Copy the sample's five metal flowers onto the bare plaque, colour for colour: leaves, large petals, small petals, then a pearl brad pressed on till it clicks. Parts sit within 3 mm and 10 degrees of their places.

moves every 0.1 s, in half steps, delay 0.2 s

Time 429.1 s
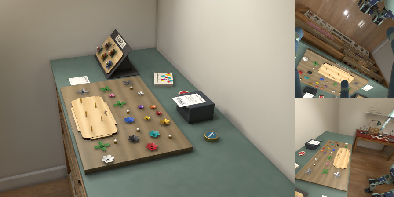C530 R371604459500600499457501590142t500418647i571541647m429541647e294534502

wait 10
B503500499
B513499497
B525499494
B538498492
B547498490
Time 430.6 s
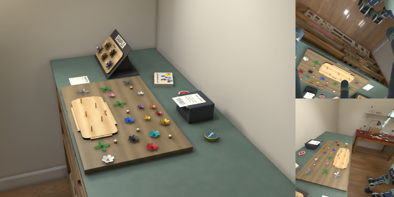C530 R374603460500600499458501591142t500418647i571541647m429541647e299534504

B556497488
B561497486
B564497485
B563497486
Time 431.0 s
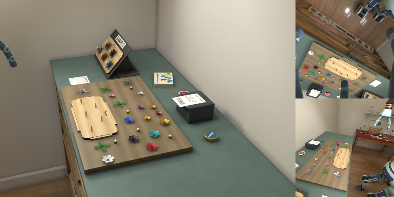C530 R395604466500600499461501592142t500418647i571541647m429541647e321534512

B561496487
B556496487
B549497488
B540498491
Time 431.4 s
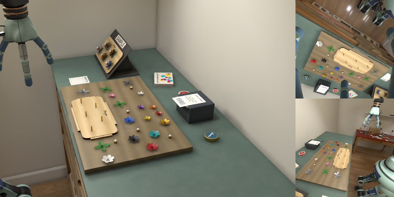C530 R419604472500600499465501594142t500418647i571541647m429541647e346534521

B529499494
B516500496
hold
hold
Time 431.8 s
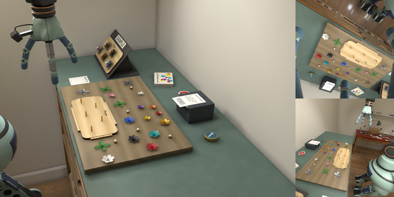C530 R432604475499600499467501595142t500418647i571541647m429541647e359534525

hold
hold
hold
hold
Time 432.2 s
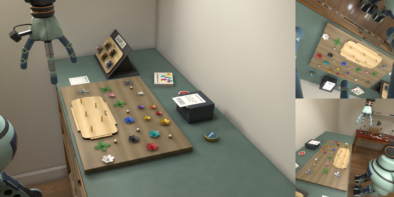C530 R431604474500600499467501595142t500418647i571541647m429541647e359534525

hold
R504514502500510500500t500503500i497498500m503498500
R512532506500520500500t500512500i490494500m510494500
R518546510500528500500i490494500m510494500
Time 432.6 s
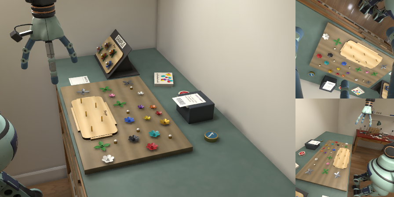C530 R431605474500600499470501595142t500419647i570540647m430540647e359534525

R522554512500534500500t500510499i491495499m509495499
R522560512500536500500t500506500i491495500m509495500
R522562512500538500500t500505500i490495500m510495500
R522560512500538500500t500505500i490494500m510494500
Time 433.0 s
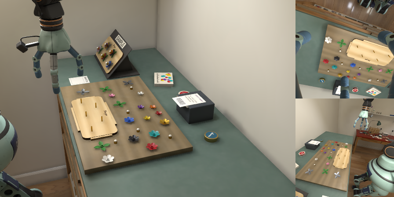C530 R436616477499600499494501600117t500433647i557533647m443533647e363534522

R522560514500536498500t500507500i490494500m510494500
R522562514500538498500t500508500i496498500m504498500
R522560512500538500500t500508500i496498500m504498500
R524560513502538500500t500508500
